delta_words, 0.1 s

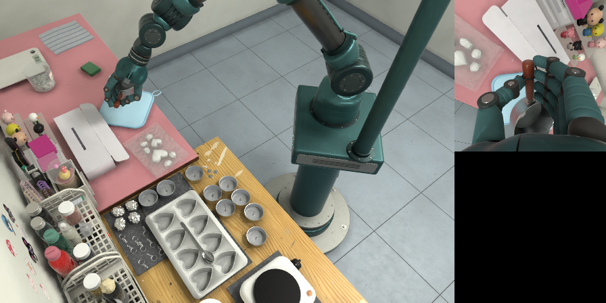R -336 796 797, -53 81 -25, -85 -51 14, 10, tips 0 -16 144, 35 12 146, 12 11 146, -12 12 146, -35 12 147. Camera 960, 0 80 60, 100 0 0

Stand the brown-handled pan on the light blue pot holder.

R left 28 down 31 away 24 cw 6 close 10t500530483i500489495m500483492r500488495l500486494
